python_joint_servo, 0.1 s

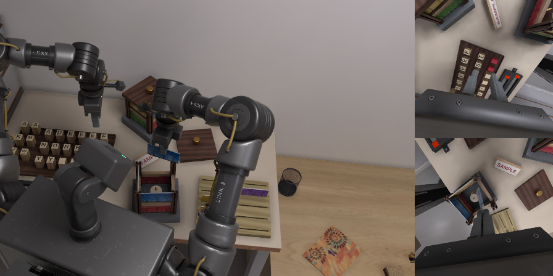R joints 134 2 -113 102 -56 40 -81, 450 -7 225, -3 5 -100, 100 8 -2, 2. L joints 132 31 -120 110 -72 31 100, 490 250 201, 0 0 -100, -90 -43 0, 28. Torso joints 720. Base. Camera -323 -337 1266, 63 16 -76, 35 -93 10
right.servo_j([2.340, 0.043, -1.971, 1.776, -0.977, 0.697, -1.415])
right.gripper.move(0.002)
left.servo_j([2.297, 0.546, -2.092, 1.922, -1.263, 0.535, 1.745])
left.gripper.move(0.028)
torso.move(0.720)
base.move(0.000, 0.000, 0.000)

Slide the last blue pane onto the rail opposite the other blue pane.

right.servo_j([2.345, 0.012, -1.986, 1.749, -0.949, 0.701, -1.561])
right.gripper.move(0.000)
left.servo_j([2.297, 0.547, -2.092, 1.923, -1.263, 0.534, 1.745])
